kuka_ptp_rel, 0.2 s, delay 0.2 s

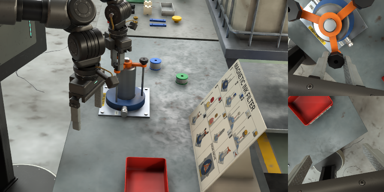R joints 132 24 -129 89 -71 38 148, 563 -267 283, 0 0 -100, 0 -100 0, 110. L joints 130 22 -123 123 -56 22 -113, 443 169 200, 0 0 -100, 87 -50 0, 33. Torso joints 661. Base. Camera 1044 -1108 947, -30 79 -53, 92 39 5

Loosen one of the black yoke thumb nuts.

R: PTP_REL {A1 -0.01, A2 -0.02, A3 -0.04, A4 -0.10, A5 -0.01, A6 0.05, A7 -0.10}
L: PTP_REL {A1 -0.27, A2 0.04, A3 0.43, A4 -0.18, A5 -0.52, A6 0.13, A7 18.15}
L: GRIP(0.3)
